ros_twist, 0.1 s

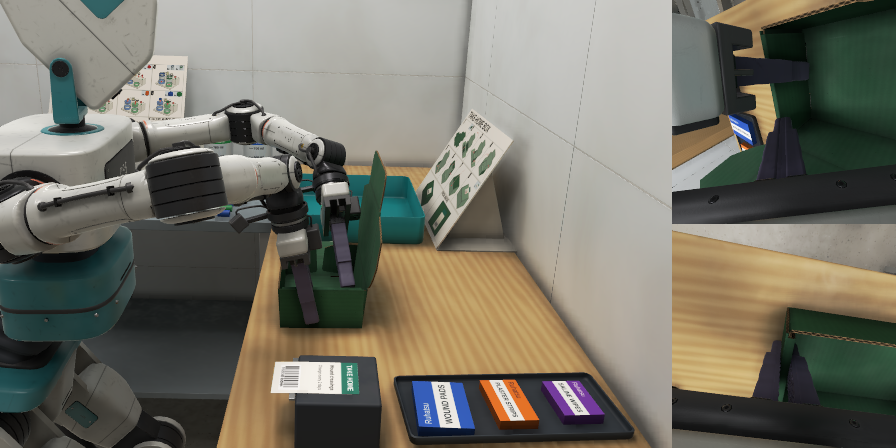R 475 -99 27, 22 -1 -98, 3 100 0, 10. L 538 -86 82, 12 -69 -71, 3 72 -70, 0. Camera 431 -1148 564, 7 94 -33, 100 -7 3

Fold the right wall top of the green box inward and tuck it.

right_twist: {linear: {x: 0.000, y: 0.000, z: 0.000}, angular: {x: 0.00, y: 0.00, z: 0.00}}
right_gripper: {position: 0.008}
left_twist: {linear: {x: 0.000, y: 0.000, z: 0.000}, angular: {x: 0.00, y: 0.00, z: 0.00}}
left_gripper: {position: 0.000}
